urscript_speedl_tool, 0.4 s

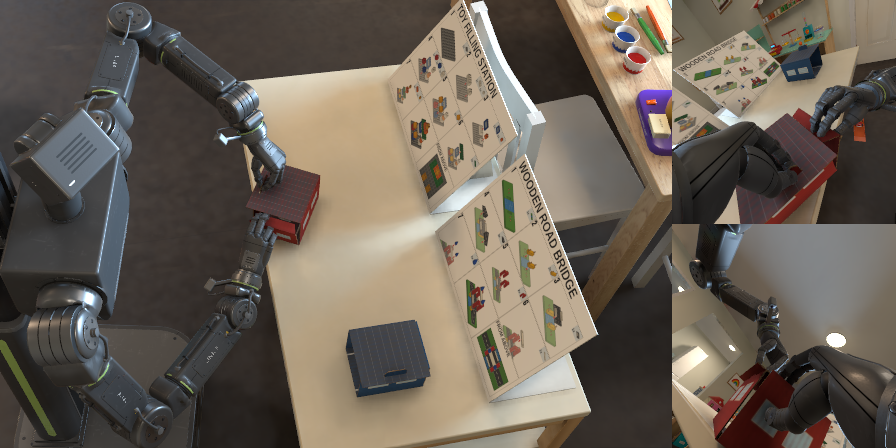R -52 1615 1058, 29 27 92, 8 -96 26, 32, tips 12 17 104, 20 62 105, 5 61 105, -8 34 55, -17 33 50. L -51 1581 1142, -13 97 -18, -90 -4 44, 0, tips 13 -32 104, 18 -42 104, 2 -40 104, -10 -38 101, -24 -40 92. Base. Camera 1680, 6 83 55, 100 -7 0

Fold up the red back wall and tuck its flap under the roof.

speedl(in_tool([0.001, 0.001, 0.006, -0.20, -0.01, -0.01]), a=5) # right
rq_move(159) # right
set_thumb([0.000, 0.000, 0.000]) # right
set_index([0.000, 0.000, 0.000]) # right
set_middle([0.000, 0.000, 0.000]) # right
set_ring([0.000, 0.000, 0.000]) # right
set_little([0.000, 0.000, 0.000]) # right
speedl(in_tool([0.000, 0.000, 0.000, 0.00, 0.00, 0.00]), a=5) # left
rq_move(255) # left
set_thumb([0.000, 0.000, 0.000]) # left
set_index([-0.001, 0.014, -0.010]) # left
set_middle([0.000, 0.000, 0.000]) # left
set_ring([0.000, 0.000, 0.000]) # left
set_little([0.000, 0.000, 0.000]) # left
set_base([0.000, 0.000, 0.000])
